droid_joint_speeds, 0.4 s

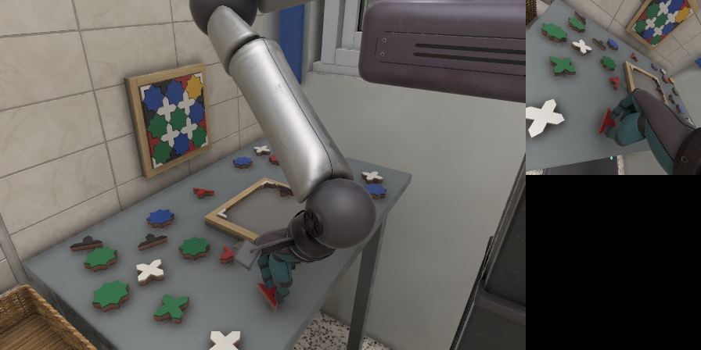R joints -20 109 39 112 46 -92 0, 221 200 28, 0 0 -100, 90 -43 0, 4, tips 15 32 124, 16 58 125, 7 43 71, -10 40 64, -21 39 57. Torso joints 972. Base. Camera -7 540 449, 52 -71 -47, -81 -59 -1

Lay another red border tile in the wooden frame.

[0.27, -0.39, -0.40, 0.42, -0.43, 0.23, -0.15, 1.00, -0.002, 0.005, -0.003, 0.000, -0.002, -0.001, 0.000, 0.001, -0.009, 0.000, 0.000, -0.010, 0.000, 0.001, -0.007, 0.000, 0.000, 0.000, 0.000]
